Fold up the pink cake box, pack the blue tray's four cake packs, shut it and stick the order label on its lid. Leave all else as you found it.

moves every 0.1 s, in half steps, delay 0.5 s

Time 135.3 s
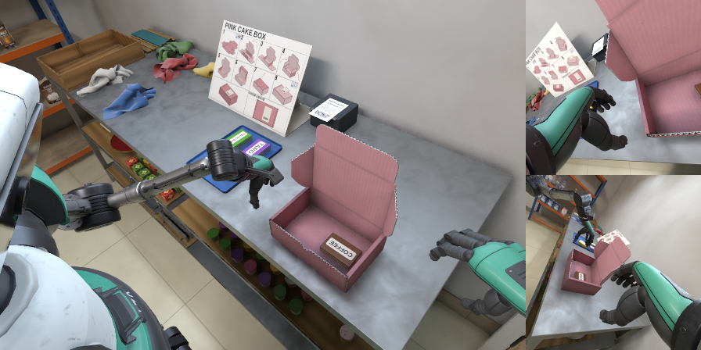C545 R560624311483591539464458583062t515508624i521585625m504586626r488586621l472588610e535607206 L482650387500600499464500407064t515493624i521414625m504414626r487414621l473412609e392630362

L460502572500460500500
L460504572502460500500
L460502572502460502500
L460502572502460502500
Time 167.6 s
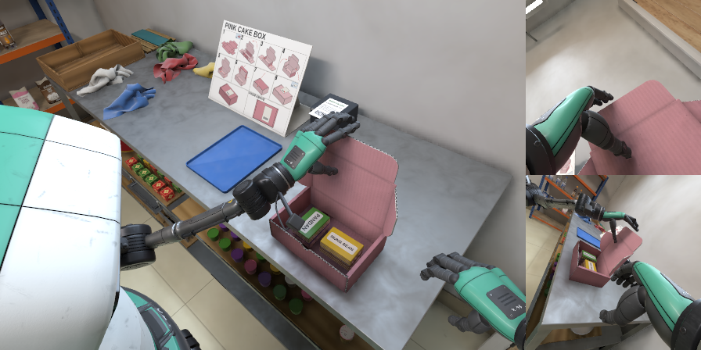C545 R560640311482591539464457583062t515508624i521585625m504586626r488586621l472588610e531637214 L529615381577537552469593480096t515512623i521396625m504394625r487393622l472395602e407656352

L498522500e492504492
L500512502
hold
hold
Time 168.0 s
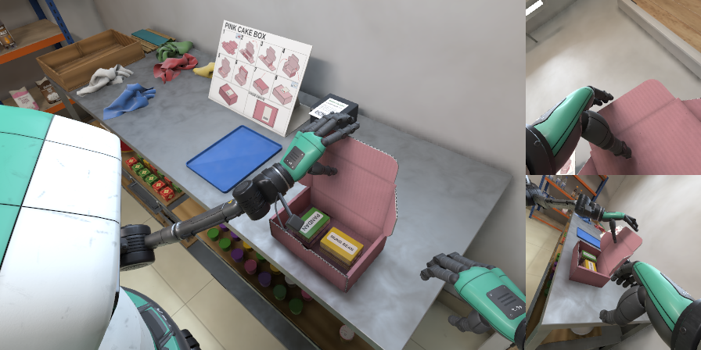C545 R560640311482591539464457583062t515508624i521585625m504586626r488586621l472588610e531637214 L529618381577537552469593480096t515512623i521396625m504394625r487393622l472395602e406657351

Li500503501
L500506500
L487508489i500504502
L468512466i500505502
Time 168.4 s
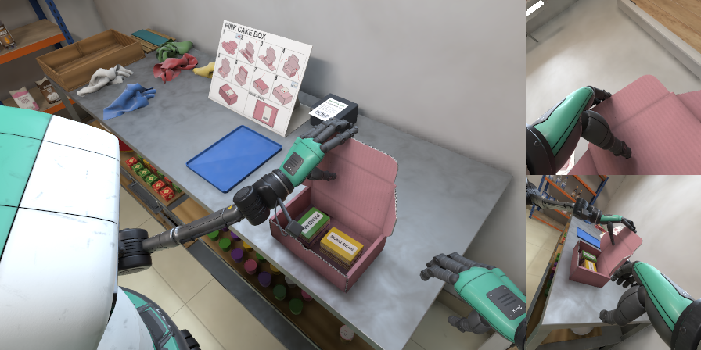C545 R560640311482590539464457583062t515508624i521585625m504586626r488586621l472588610e531637214 L529619381577536552470593480096t515512623i521392623m504394625r487393622l472395602e405657350

L455518450
L453524451i500507503
L464532460i500509503e454510469
L474538471i499511504
L485544483i499513505
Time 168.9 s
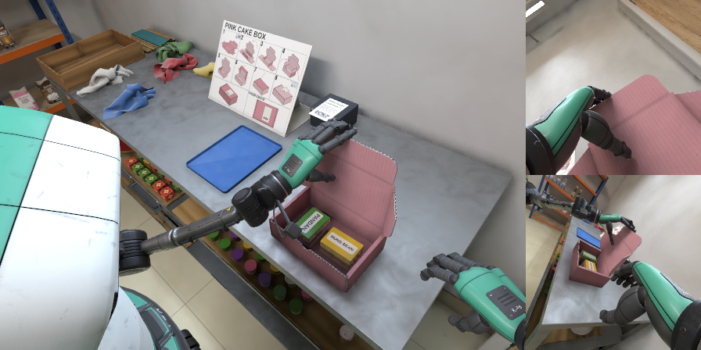C545 R560640311482590539464457583062t515508624i521585625m504586626r488586621l472588610e531637214 L526619378577536552470593480096t515512623i521390623m504394625r487393622l472395602e402658348

L493550490i499516506l500502501
L502560500i500519507
L508564508i500521507l499503502
L502548506i500515504l499500500
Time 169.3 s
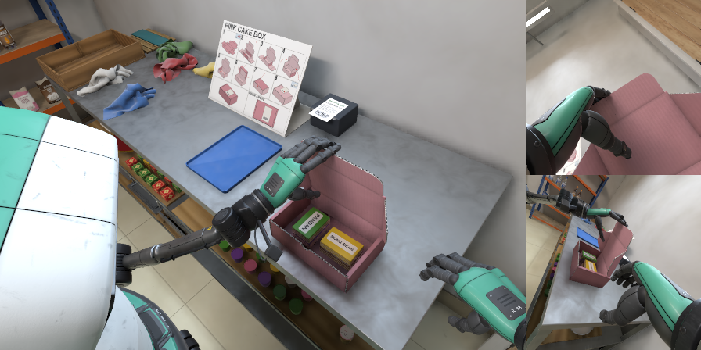C545 R560640311482590539464457583062t515508624i521585625m504586626r488586621l472588610e531637214 L517623369578535552471594481096t515512623i521385620m504394625r487393621l472394601e393661342

L490532497
L484530493498500502500i500507502
L490532499i500505501l500498499
L498536504i499505501
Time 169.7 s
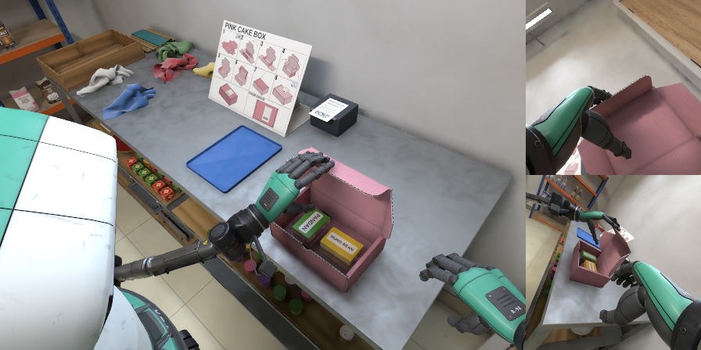C545 R560640311482591539464457583062t515508624i521585625m504586626r488586621l472588610e531637214 L516632368577536552470593480096t515512623i521398625m504394625r487393622l472396602e390662336

L504536508i498505501
L498512502494500506500t500496501i499498499m500506500r500506500l500506503
L485470487489502515500t500490501i499496499m500511500r500511500l500509505e491494519
L479434481485506521500t500487501i500495498m500512500r500512500l500507503e492480571
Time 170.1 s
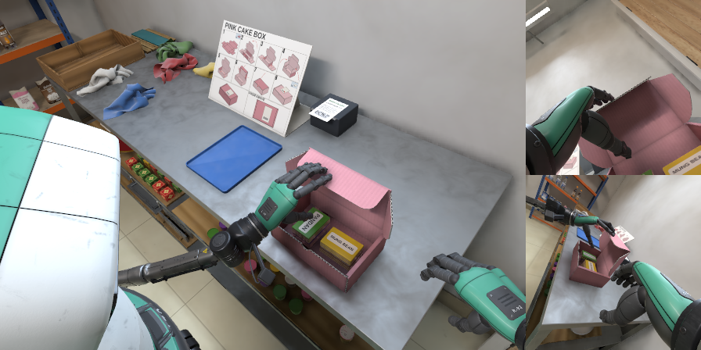C545 R560640311482590539464457583062t515508624i521585625m504586626r488586621l472588610e531637214 L514638367578536552470593480096t515512623i522399626m504394625r487393622l472397603e386662333

L487422491484512527500t500487500m500500501r500512500l500504502e505460622
L496424508484518531500t500496500i500498499m500501500r500501500l500499500
L497430518486524531500t500493501i500503501m500504500r500499500l500501500
R499494512504498502500 L491442523488528527500t500493501i500504501m500507500r500501500l500503501
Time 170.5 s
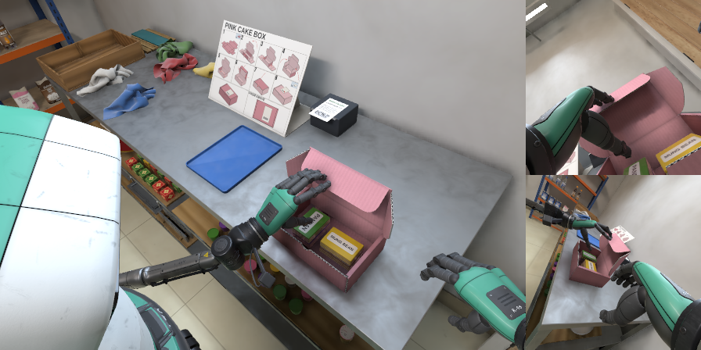C545 R560640311482590539464457583062t515508624i521585625m504586626r488586621l472588610e531637214 L513638367576541550466591477093t515507624i521401626m504399625r487399622l472401605e385662333

R491472545514490507500 L484458529491532521500t500492501i500504500l500502501
R486452575523484511500 L478472537493536516500t500500499i500496499m500502500r500503500l500503501
R483444589525482513500 L476482543493538514500t500501499i500500498m500505499r500505500l500503501
R483448589525484513500 L479482545493538514500i500507498r500505500
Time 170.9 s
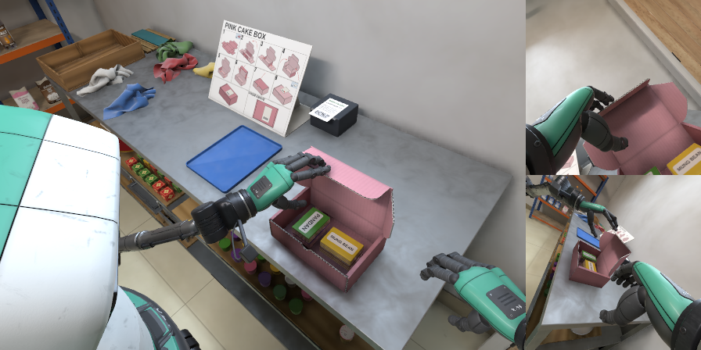C545 R560640311482591539464458583062t515508624i521585625m504586626r488586621l472588610e531637214 L511624367571560537446580474079t515497625i521402626m504403625r487406622l472405607e388652358

R483454583523486511500 L480486541495536512500i500509499m500505500r500504500
R482462577519490509500 L482488539496534508500t500499500m500501500
R478470573512494505500 L486492541496530504500t500485499i500503501m500505500
R474480574 L488496543496528502500t500501500i500502500m500501500e496470508
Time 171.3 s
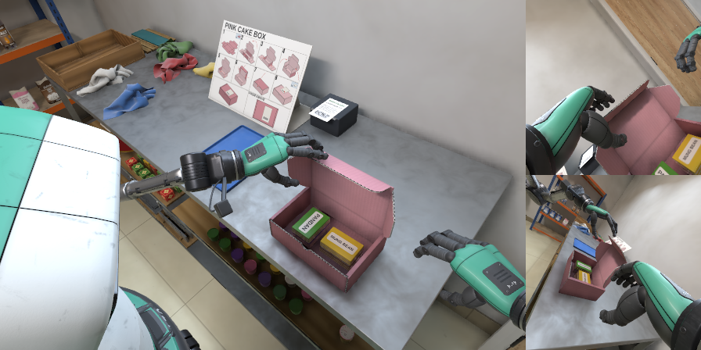C545 R558632324473584548460445573063t515508624i521585625m504586626r488586621l472588610e535638227 L508618372569571517431571486071t515491625i521402626m504409625r487410622l473410609e379632375

R474486566502500502500 L492502543496530502500t500504500i500503500e514516501
R484492539 L493506545498536502500e534546500
R495496512502500500500 L497510544498540500500t500503500
L502514542498540498500
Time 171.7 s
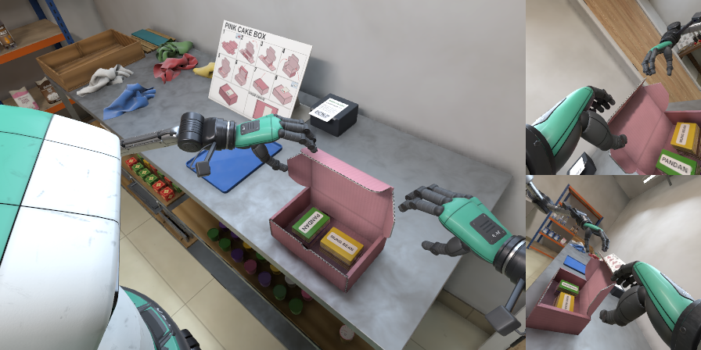C545 R553624341463575555458434562063t515508624i521585625m504586626r488586621l472588610e537638243 L504616380565576500424565503061t515488624i521411626m504414625r487413622l473412610e372612382

L512514537498540496500
L520516531498538494500
L523518523498532496500
L519512513500520498500
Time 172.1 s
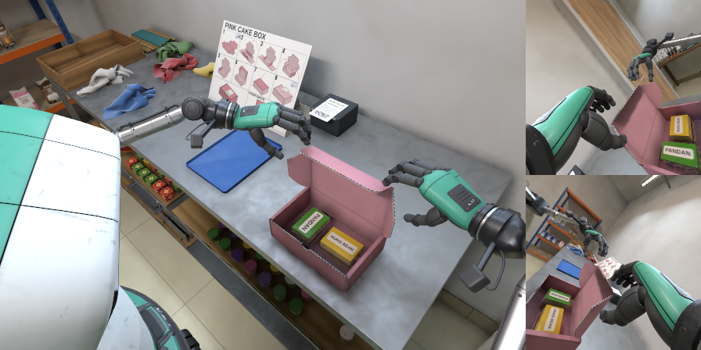C545 R550622350463574555458433561063t515508624i521585625m504586626r488586621l472588610e537638250 L503618389561577482426564522062t515492624i521414626m504414625r487413622l473412610e377618382

L510506505500510498500
hold
hold
hold
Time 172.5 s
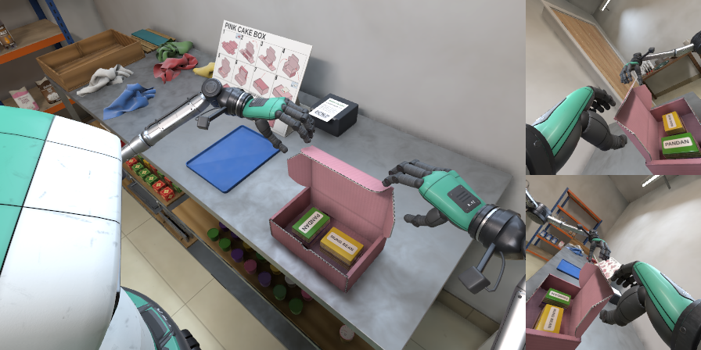C545 R550622350463574556458433561063t515508624i521585625m504586626r488586621l472588610e537638249 L507621395557574466436567538062t515492624i521414626m504414625r487413622l473412610e394624383

hold
R489504521 L523504487500502502500
R476510537500502500500 L546508471
R465512546 L554510463
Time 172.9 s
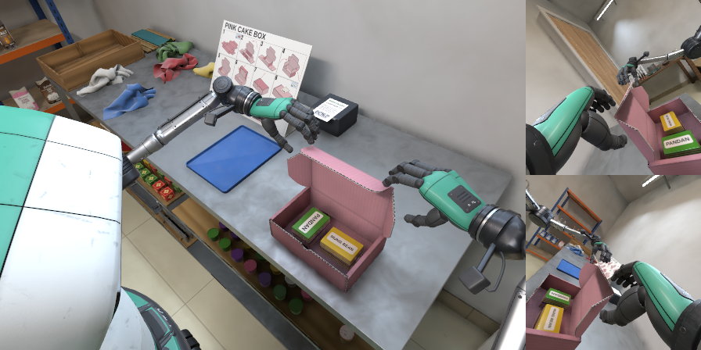C545 R550622350463574556458433561063t515508624i521585625m504586626r488586621l472588610e537638249 L507621395557574464438567540062t515492624i521414626m504414625r487413622l473412610e398624383

R464514536 L540514464
R469516516 L516516469e498508496
R472524494 L494524470e478510493
R464530466t501502500 L470530460t501497500e451516489
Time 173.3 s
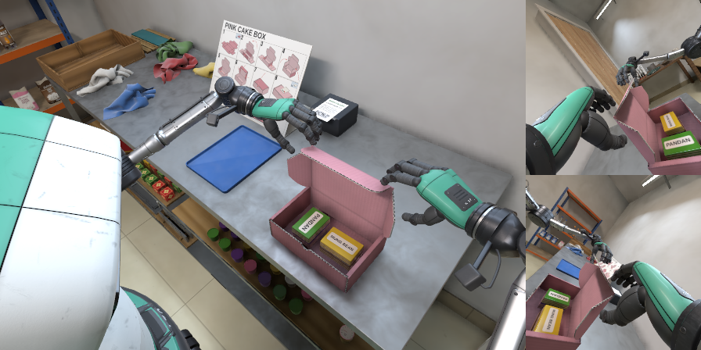C545 R547623355463574556459433562063t515508624i521585625m504586626r488586621l472588610e536638252 L513623391556574464437567540062t515492624i521414626m504414625r487413622l473412610e401625383

R449532449 L451532447e429520484
R442540439t502503501 L442540439t501496500e419520481
R443546441498500500500i499497501 L444546439e423516478
R447554447m500498500 L449554445t501496501i500503500e431512476
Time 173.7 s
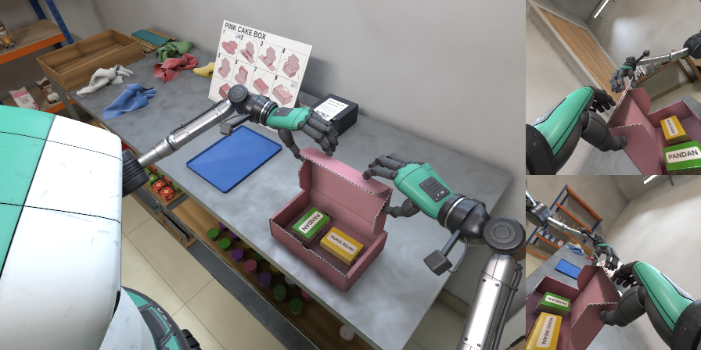C545 R542626357463574556459433562065t514506624i521587625m504586626r488586621l472588610e534641252 L516626386556575464437566540065t514494624i521414626m504414625r487413622l473412610e402626382

R453560455496500498500t501505500i500498500m500498500r500496500l500496500 L455560450500502502500i500504500
R462560460488498493500t501508500i500497500 L462560460507502512500
R468556468475498485500r500496500 L466554468513500523500t502498500
R476548473469500482500t500497500i500501500m500498500r500503500l500504499 L473548476520500531500
